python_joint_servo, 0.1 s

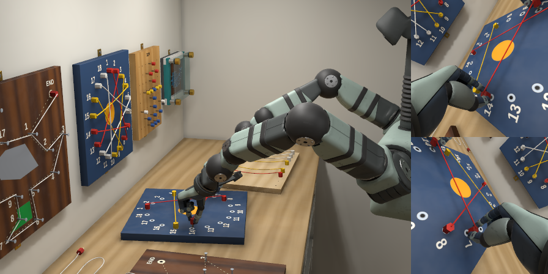R joints 126 -9 31 74 3 -15 -23, 601 85 869, 1 8 -100, 76 65 6, 2, tips 13 29 104, 13 49 106, 6 38 52, -9 36 47. L joints 148 45 14 106 21 -4 -44, 549 313 873, 4 -7 -100, -99 14 -5, 2, tips 9 -28 104, 13 -48 106, 6 -38 53, -8 -36 47. Torso joints 601. Base. Camera -120 1492 1482, 45 -85 -27, -88 -47 -1
right.servo_j([2.191, -0.150, 0.535, 1.288, 0.058, -0.270, -0.402])
right.gripper.move(0.002)
right.move_thumb(0.013, 0.029, 0.104)
right.move_index(0.013, 0.049, 0.106)
right.move_middle(0.006, 0.038, 0.052)
right.move_ring(-0.009, 0.036, 0.047)
left.servo_j([2.582, 0.794, 0.250, 1.850, 0.364, -0.064, -0.766])
left.gripper.move(0.002)
left.move_thumb(0.009, -0.028, 0.104)
left.move_index(0.013, -0.048, 0.106)
left.move_middle(0.006, -0.038, 0.053)
left.move_ring(-0.008, -0.036, 0.047)
torso.move(0.601)
base.move(0.000, 0.000, 0.000)

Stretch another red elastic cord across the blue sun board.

right.servo_j([2.180, -0.152, 0.531, 1.280, 0.056, -0.268, -0.405])
right.gripper.move(0.000)
right.move_thumb(0.014, 0.042, 0.100)
right.move_index(0.016, 0.035, 0.100)
left.servo_j([2.565, 0.792, 0.252, 1.841, 0.355, -0.060, -0.768])
left.gripper.move(0.000)
left.move_thumb(0.012, -0.043, 0.100)
left.move_index(0.016, -0.032, 0.100)
